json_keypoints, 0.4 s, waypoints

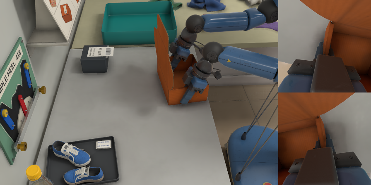R 583 -70 24, 41 10 -90, 23 -97 0, 13. L 529 134 23, 40 10 -91, 24 -97 0, 13. Base. Camera 599 1030 826, 9 -75 -65, -100 -9 -3
{"right": {"points": [533.6, -81.4, 132.4, 579.4, -53.4, 23.8, 587.2, -86.0, 23.8]}, "left": {"points": [480.7, 121.8, 132.3, 532.6, 117.3, 22.9, 524.6, 149.7, 22.9]}, "base": [0.0, 0.0, 0.000]}

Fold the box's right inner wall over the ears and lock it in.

{"right": {"points": [546.4, -75.6, 132.4, 591.9, -49.5, 23.4, 598.7, -78.9, 23.4]}, "left": {"points": [504.2, 127.3, 132.5, 556.2, 126.7, 23.3, 549.0, 155.6, 23.8]}, "base": [0.1, 0.0, 0.000]}
